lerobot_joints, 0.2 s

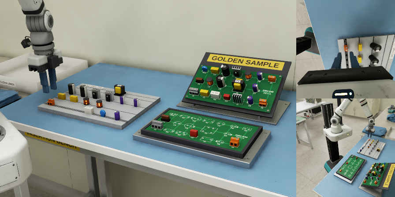R joints -45 31 120 0 29 -70, 380 315 80, 0 -1 -100, 91 41 -1, 25. Torso joints 569. Base. Camera -53 -915 553, 51 76 -39, 82 -57 -5
{"j1.pos": -44.5, "j2.pos": 31.4, "j3.pos": 120.1, "j4.pos": -0.1, "j5.pos": 28.9, "j6.pos": -69.8, "grip.pos": 23, "t1.pos": 569.3, "forward.pos": 0.0, "left.pos": 0.0, "turn_left.pos": 0.0}

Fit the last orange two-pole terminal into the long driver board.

{"j1.pos": -45.1, "j2.pos": 32.8, "j3.pos": 119.7, "j4.pos": 0.5, "j5.pos": 27.8, "j6.pos": -69.7, "grip.pos": 23, "t1.pos": 569.4, "forward.pos": -0.3, "left.pos": 0.0, "turn_left.pos": 0.0}
